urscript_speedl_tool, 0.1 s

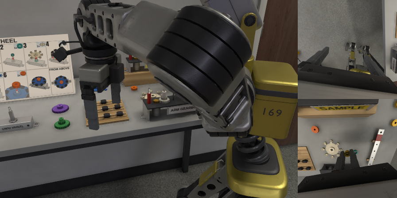R 92 387 1129, 0 100 0, 89 0 46, 16. L -101 285 496, 0 100 0, 28 0 96, 110. Base. Camera 542, 0 46 89, 100 0 0

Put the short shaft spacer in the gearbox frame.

speedl(in_tool([-0.086, -0.166, 0.000, 0.01, 0.02, -0.93]), a=5) # right
rq_move(254) # right
speedl(in_tool([0.000, 0.000, 0.000, 0.00, 0.00, 0.00]), a=5) # left
rq_move(0) # left
set_base([0.000, 0.000, 0.00])
